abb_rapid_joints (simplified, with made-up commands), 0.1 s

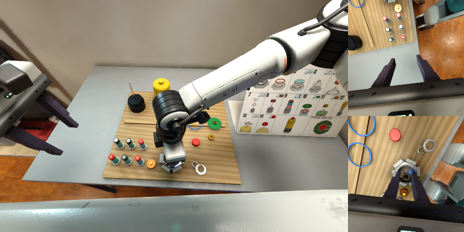R joints 99 10 -111 117 -91 68 7, 301 -1 859, 0 0 -100, -99 -16 0, 32. L joints 105 71 -84 136 -72 100 -31, 300 265 1025, 0 0 -100, -99 14 0, 63. Torso joints 365. Base. Head -2 55. Camera 142 -3 1323, 57 -2 -82, -4 -100 0
T_ROB_R: MoveAbsJ [98.7,9.7,-111.5,116.7,-91.2,68.3,6.7], v10, fine, tool0;
T_ROB_R: g_MoveTo 32.3;
T_ROB_L: MoveAbsJ [105.0,71.0,-84.0,135.7,-71.9,100.3,-31.2], v10, fine, tool0;
T_ROB_L: g_MoveTo 63.0;
Set_torso [365.3];
Set_base [0.0,0.0,0.0];
Set_head [-2.0,54.9];

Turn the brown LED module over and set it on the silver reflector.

T_ROB_R: MoveAbsJ [99.4,9.9,-110.7,117.0,-90.2,68.9,6.6], v40, fine, tool0;
T_ROB_L: MoveAbsJ [104.9,73.0,-83.9,135.5,-72.2,100.8,-31.3], v80, fine, tool0;
Set_head [-1.9,54.9];
